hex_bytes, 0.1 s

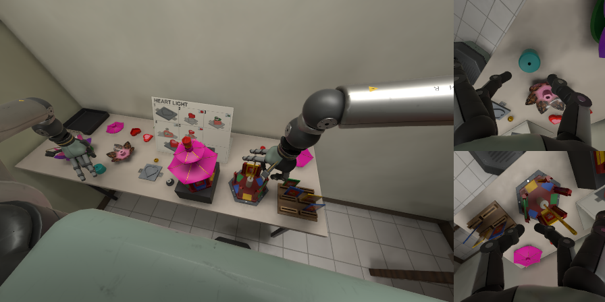R 157 496 264, -10 99 6, -74 -12 66, 16, tips 0 -17 145, 23 102 129, 0 16 147, -23 102 130. L -661 632 401, 1 100 -3, -42 3 91, 62, tips 0 41 145, 23 -103 129, 0 -39 147, -23 -103 129. Base. Head 13 53. Camera 1498, 0 81 59, 100 0 0

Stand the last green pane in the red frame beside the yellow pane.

7D17F073C7FE8216A3E01800800800800800800800800800800800800800800800800800800829800800800800800800800800800800800800800800800800800
